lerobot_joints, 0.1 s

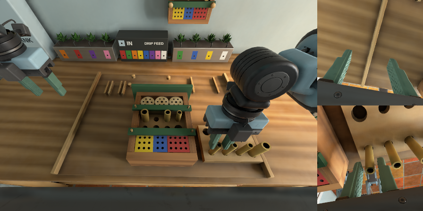R joints 134 45 -101 133 110 -83 85, 323 -164 96, -21 1 -98, -2 -100 0, 26. L joints 145 63 -104 113 104 -93 49, 455 319 165, 1 -1 -100, -1 -100 1, 61. Torso joints 382. Base. Head 0 53. Camera 198 0 436, 60 0 -80, 0 -100 0
{"right_j1.pos": 134.0, "right_j2.pos": 45.4, "right_j3.pos": -100.9, "right_j4.pos": 132.9, "right_j5.pos": 110.1, "right_j6.pos": -83.4, "right_j7.pos": 85.4, "right_grip.pos": 23, "left_j1.pos": 144.9, "left_j2.pos": 62.6, "left_j3.pos": -104.0, "left_j4.pos": 113.0, "left_j5.pos": 104.5, "left_j6.pos": -93.4, "left_j7.pos": 48.8, "left_grip.pos": 55, "t1.pos": 381.6, "forward.pos": 0.0, "left.pos": 0.0, "turn_left.pos": 0.0, "pan.pos": 0.0, "tilt.pos": 53.0}

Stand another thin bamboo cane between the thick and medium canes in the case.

{"right_j1.pos": 134.0, "right_j2.pos": 45.4, "right_j3.pos": -100.9, "right_j4.pos": 133.0, "right_j5.pos": 110.1, "right_j6.pos": -83.4, "right_j7.pos": 85.4, "right_grip.pos": 0, "left_j1.pos": 144.9, "left_j2.pos": 62.6, "left_j3.pos": -104.0, "left_j4.pos": 113.0, "left_j5.pos": 104.5, "left_j6.pos": -93.4, "left_j7.pos": 48.8, "left_grip.pos": 55, "t1.pos": 381.6, "forward.pos": -0.2, "left.pos": -0.1, "turn_left.pos": 0.0, "pan.pos": -0.1, "tilt.pos": 52.9}
